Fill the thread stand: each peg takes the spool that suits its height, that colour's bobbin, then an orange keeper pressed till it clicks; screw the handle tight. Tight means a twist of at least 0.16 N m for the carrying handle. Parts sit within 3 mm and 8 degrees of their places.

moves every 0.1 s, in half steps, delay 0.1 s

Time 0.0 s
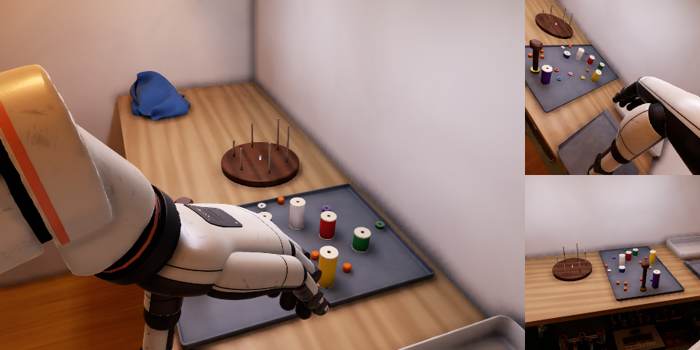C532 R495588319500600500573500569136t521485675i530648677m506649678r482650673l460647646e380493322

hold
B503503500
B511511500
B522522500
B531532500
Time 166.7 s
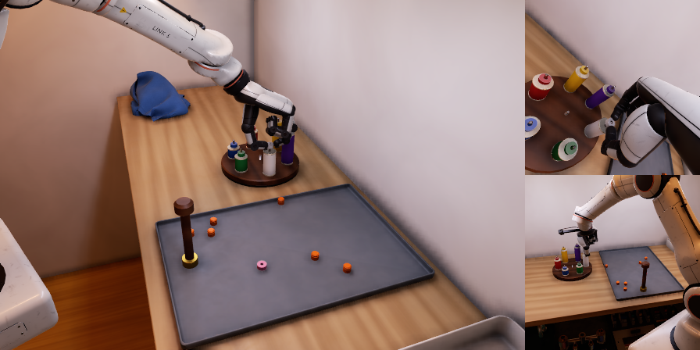C532 R511625482508599488594497534005t525548654i526584656m509564589r485561579l469559572e416513406

R501508498
R499508497
R499506497
hold
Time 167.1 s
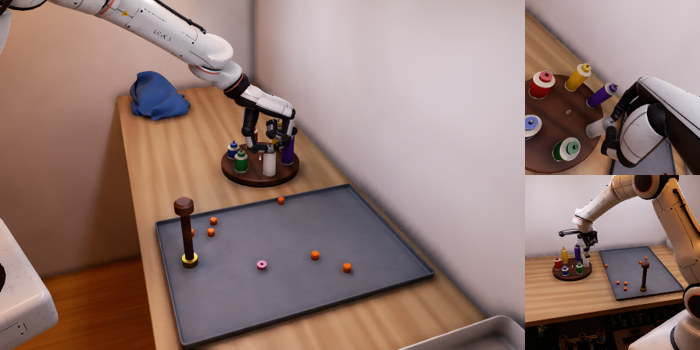C532 R512627482508599488594496534005t525548654i526583656m509564589r485561579l469559572e417514406

hold
Rt500502499i500498499
Rt500501500i500499500
Rt500499500i500501500
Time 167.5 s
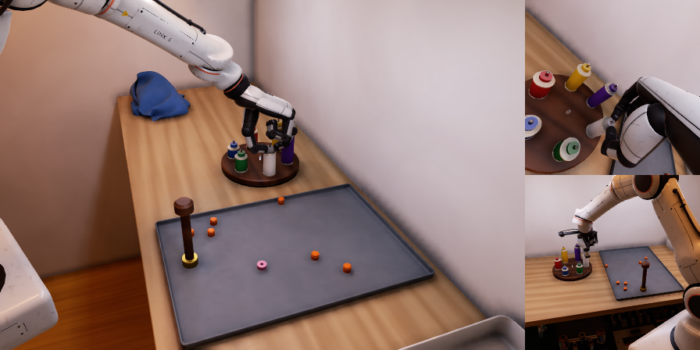C532 R512627482508599488594496534005t525547654i526583655m509564589r485561579l469559572e417514406

Rt500498500i500502500
Rt500498500i500503500
Rt500498500
hold
hold
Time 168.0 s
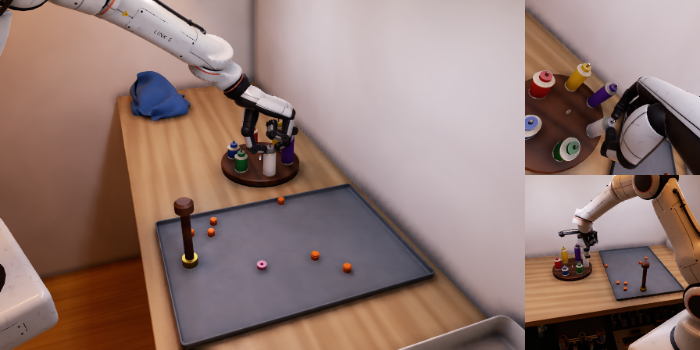C532 R512627482508599488594496534008t525545654i526586655m509564589r485561579l469559572e417514406

R499488497
R499470497t500498501
R508468482t500500501i499502501m500499505r501499502l500498503
R524490454506500501500m500498510r501499505l500499505
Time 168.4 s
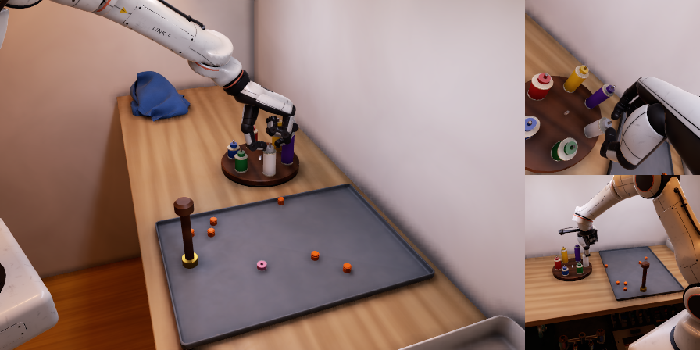C532 R512623482508599488594496534010t525544654i526587656m509564589r485561580l469559572e416513405

R531520430511500504500m500497511r501498505l501496506
R526534418513500505500m500499510r500498509l501498507
R515538421513500505500m500500503r499499506l500500505
R505546422511500504500m500500503r499500505l500501504
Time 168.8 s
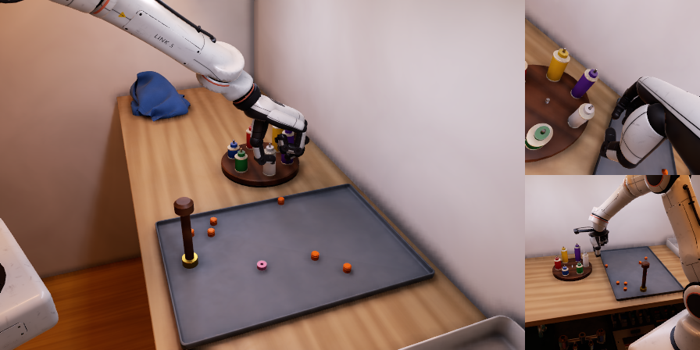C532 R517628468506600495594496534009t525545655i525589656m509561602r487558588l469555580e418510398

R499550433510500503500m500500503r500500503l501500502
R496552450r500500503l501500502
R495546468502500501500r500499502l501500502
R496536486r500499502l501499502
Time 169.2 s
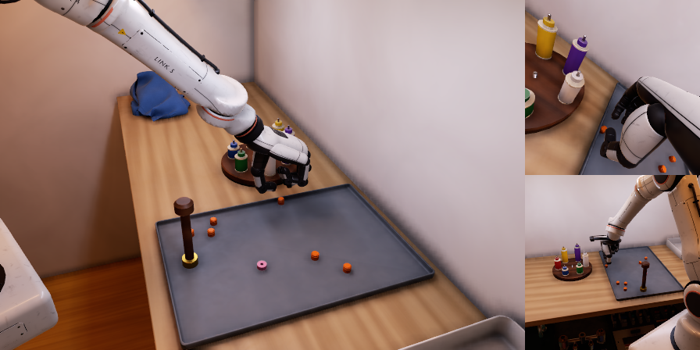C532 R517639455504600501594496534009t525545655i525589657m509561605r486558592l469556583e420509393

R499520497
hold
hold
hold
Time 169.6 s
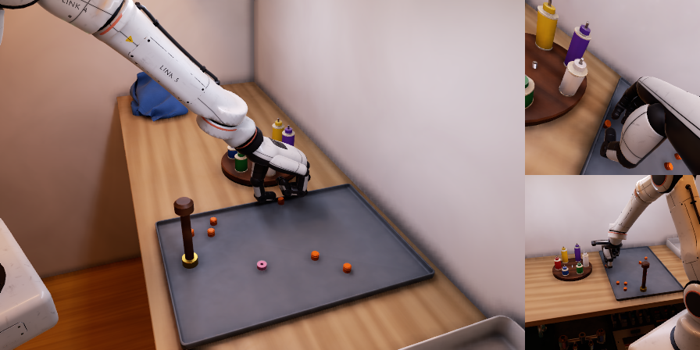C532 R517643455503600501594496534009t525545655i525589656m509561605r486557594l470555585e423511394

hold
R504506500
R510516503
R508524502
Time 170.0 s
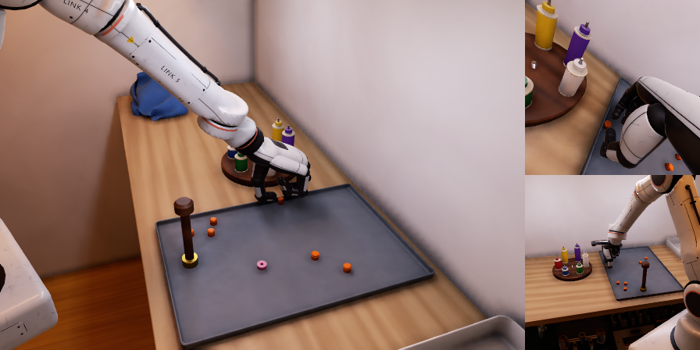C532 R518644455503600501594496534009t525545655i525589656m509561605r486557594l470555585e423511394

R503522499
R499512497
hold
R498500499
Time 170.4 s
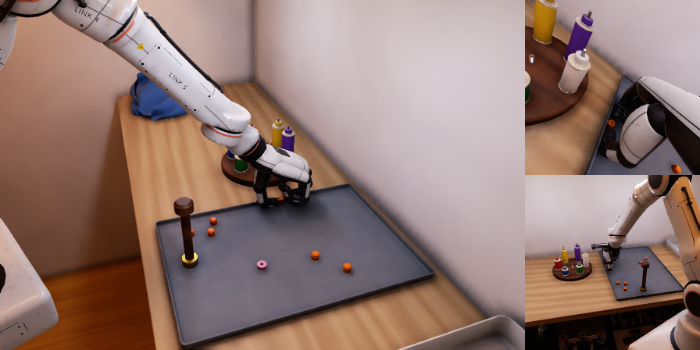C532 R519648455504600501594496534009t525545655i525589656m509561605r486557594l470555585e426514396

hold
hold
Rt499502500i500497500
Rt500505500i501495500
hold
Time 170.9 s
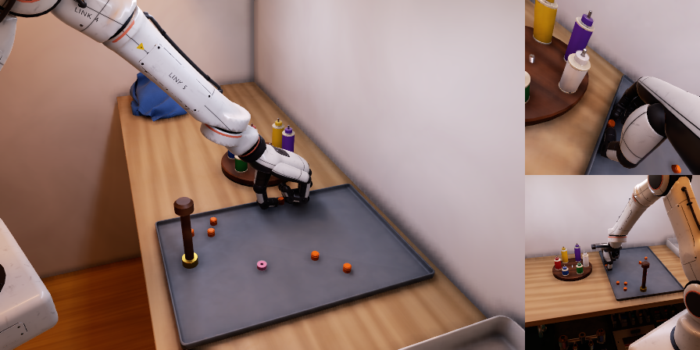C532 R519648455504600501594496534007t524546654i525588656m509561605r486557594l470555585e426514396

Ri500495500
Rt500502500i500496500
Rt500498500i500500501
Rt500500499i500499499r500500499l500501499
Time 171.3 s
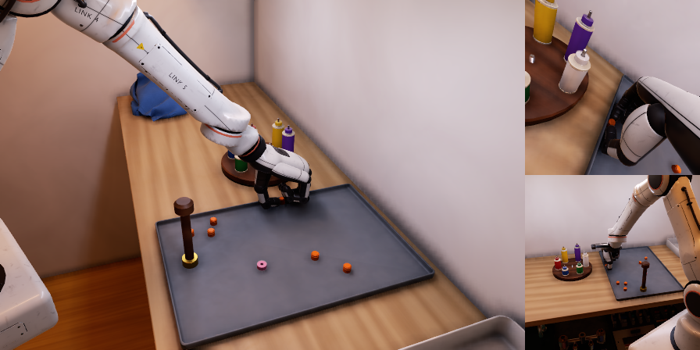C532 R519648455504600501594496534001t524549655i525583657m509561605r486557594l470555585e426514396

Rt500502498i500497498m500500496r500500496l500501497
Rt501504498i501496498l501500496
Rt501504499i501495499m500500495r500500496l501501496
Ri500497499m500500495r500500496l501501496
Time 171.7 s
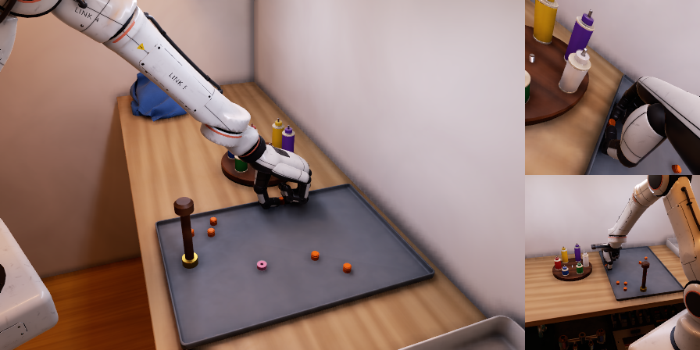C532 R519648455504600501594496534001t524549653i526582655m509562601r486557590l470556582e426514396

Rt500502500i500499500r500500496l501501496
Rt500501500m500500496r500501496l500501497
R498494499m500501497l500501498
R500474500m500501498r499502499
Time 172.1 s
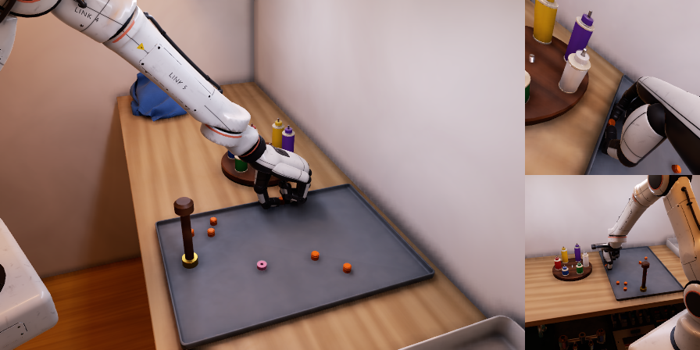C532 R519648455504600501594496534001t524549654i526582656m509562596r486557585l470557577e426514396

R500452504t500502499i500498499
R503434520500498500500m500500501
R504430537500496500500l500499501
R505428556500492500500i500497499
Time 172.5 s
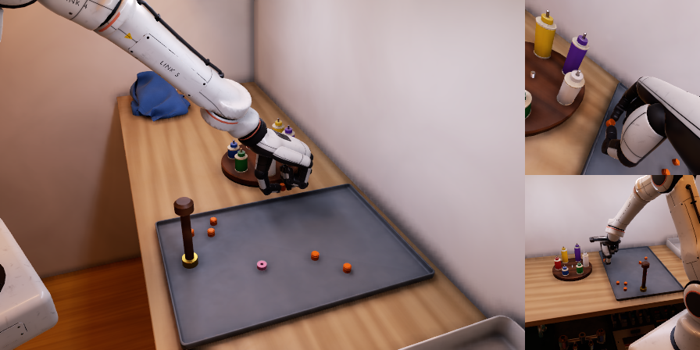C532 R519637458504600501594496535001t524549654i526582656m509562595r486559585l470558577e422511394

R507430568499488502500i500498500l501500500
R508430578500484500500i500497499m500500499
R509436581500482500500t501503499r500501498l501501499
R511440582502482501500t500502500i500498499r500500499
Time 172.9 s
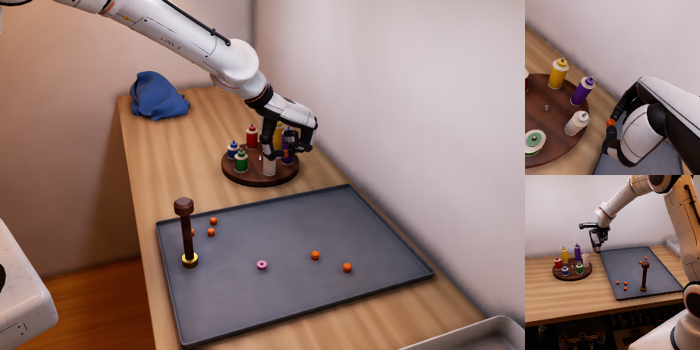C532 R521623474503600501590497543001t524549654i526582657m509562595r486559585l470558577e420510396

R512442585502482501500i500498499
R509454581501484498500
R509468574503488499500t501503499i501497499
R507490552503492499500m500500499r500501499l500500499
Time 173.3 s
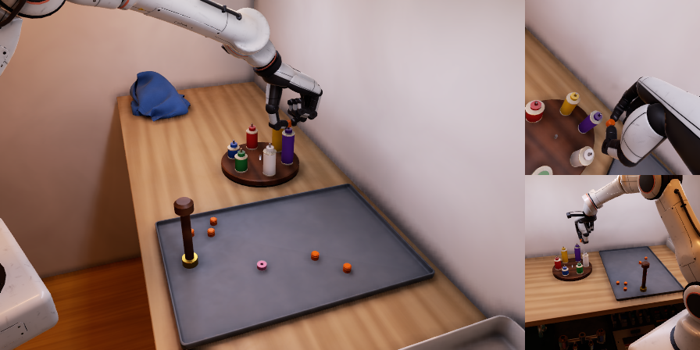C532 R523612493503600501584497554001t524549655i526582656m509562595r486559584l470558576e423515403

R505512524t501504498i501496498m500501498r500501498l500500498
R502520504m500501497r500501497l500501497
Rt500505498i500495498m500501496r500501497
Rt500503499i500497499
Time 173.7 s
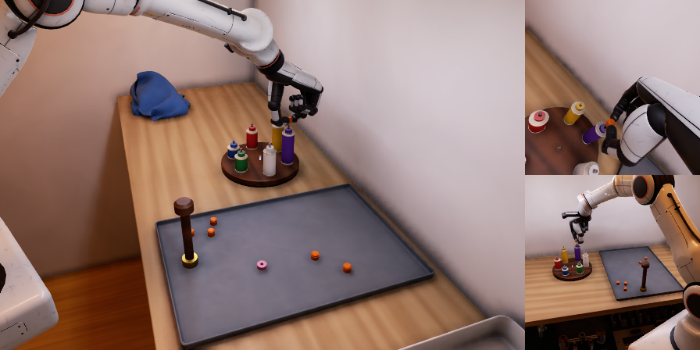C532 R525614498503600501583497556001t525550654i526581656m509563592r486560582l469559574e426520407

Rt500501500i500499500m500500501r499500500l501500501
Rm500499503r500499502l501499502
R499500497i500498499m500499504r500499503l501499503
R499502497m500499503r500499503
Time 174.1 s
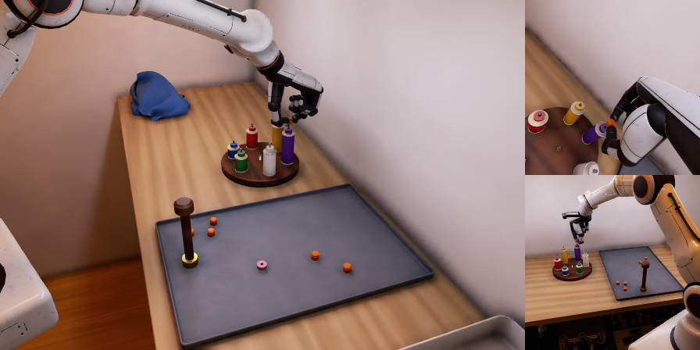C532 R525614498503600502583496556001t524549655i526582657m509563593r486560582l469558575e426520407

R498504499
R498506499
R498506499
R499506497
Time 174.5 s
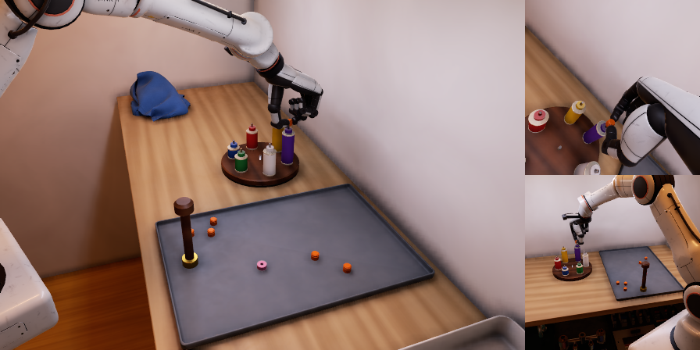C532 R524615498503600502583496556001t524549655i526582657m509562595r486559585l469558577e426520407

R499508497m500500501r500500501l501499501
R499508497
R499502497
hold
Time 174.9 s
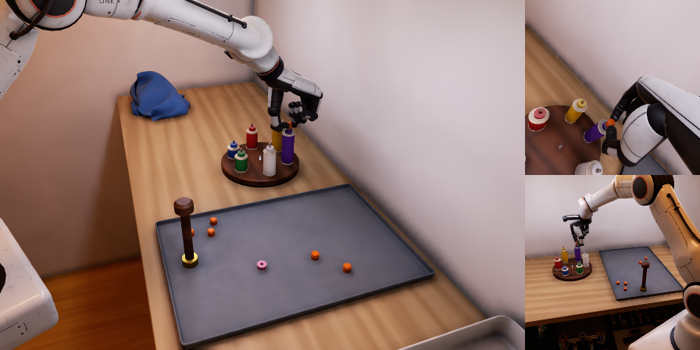C532 R524617498503600502583497556001t524549655i526581657m510562595r486559586l470557577e426520407

R498498499
hold
Rt500503499
Rt500501500i500499500
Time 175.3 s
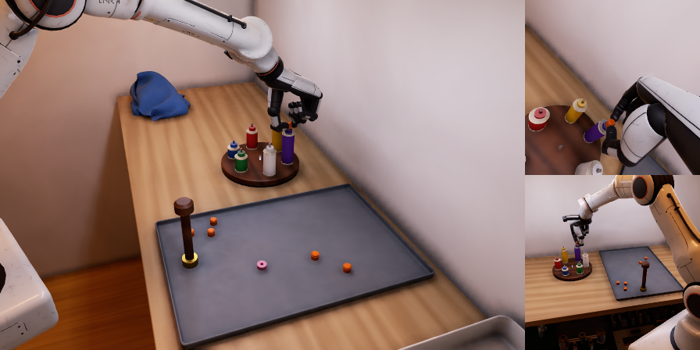C532 R524617498503600502583496556001t524549655i526581657m510562595r486559586l470557577e426520407

Rt500499500i500501500
hold
Rt500498500i500502500
Rt500498500i499502500
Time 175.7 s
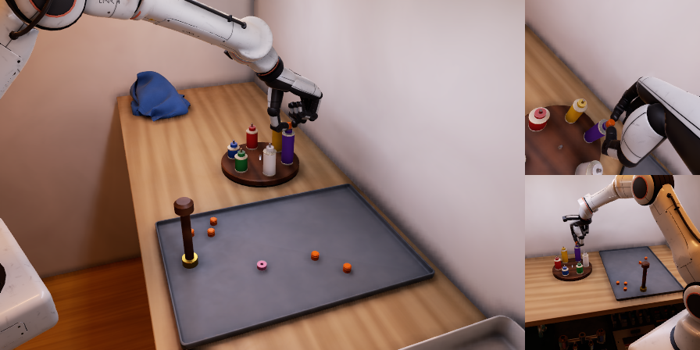C532 R524617498503600502583496556003t524548655i526582657m510562596r486559586l470557577e426520407

Rt500496500i499504500
Ri499505500m500500503r500500503l500499502
Rt501498500m500498505l500499505
Rm500498505r500501504l500499505
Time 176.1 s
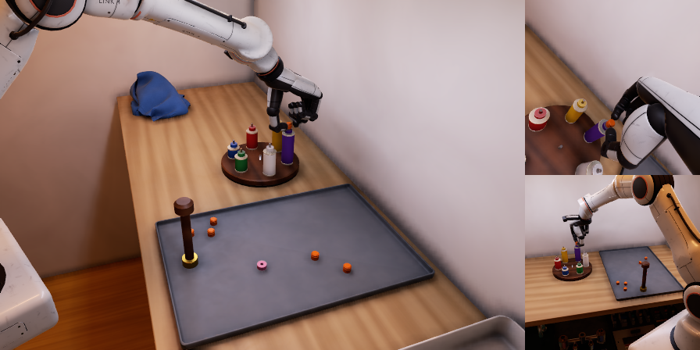C532 R524617498503600502583496556009t524544655i525587657m510562597r486559587l469556579e426520407

Rm499499505r500500503l501499503
R499492497r500500503l501500502
R499482497m500501503l501500502
R501476498m500501502r500499502
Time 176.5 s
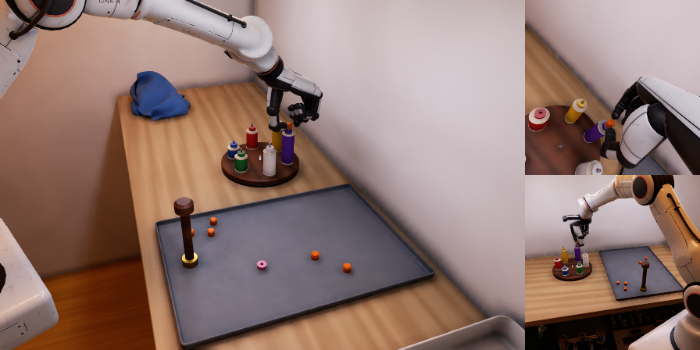C532 R524616498503600502583496556009t525544655i525589657m509560603r486559591l470555583e426520407

R502478501m500501502l500500501
R506486506m500501502r500499501
R509492512r500499501
R510498515
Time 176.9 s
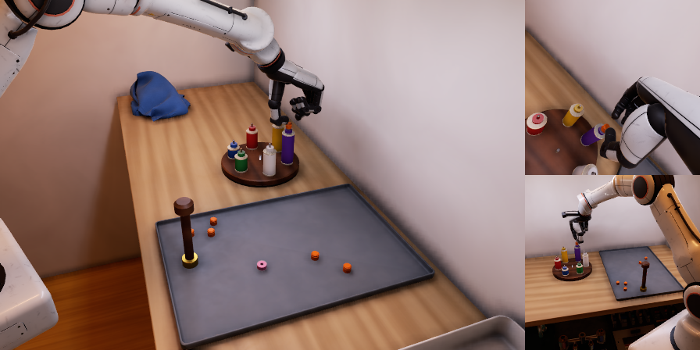C532 R525613499503600502583496556010t525544655i525589657m509561605r486558593l470555585e426520407

R509502512
R506510506
R502514501
R499520497
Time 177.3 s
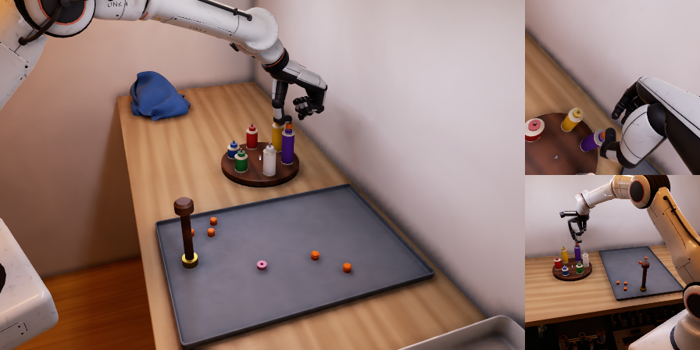C532 R527614502503600502583497556010t525544654i525589657m509561605r486557593l470555585e428523409

R499528497t499501501
R499530497
hold
R501522498
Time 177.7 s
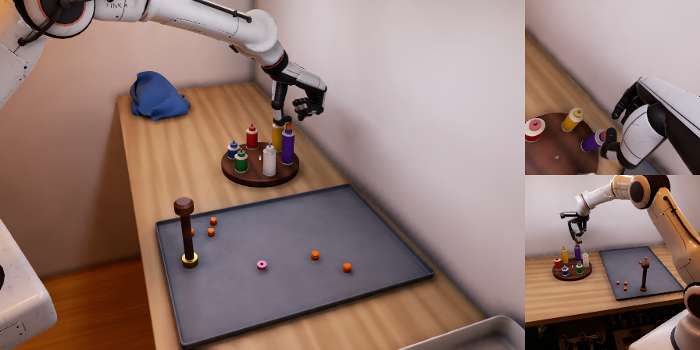C532 R527614502503600502583496556010t524544652i525589657m509561605r486557594l470555585e428524409

R501512498t501501504
R500502496
R500494496
R499492497
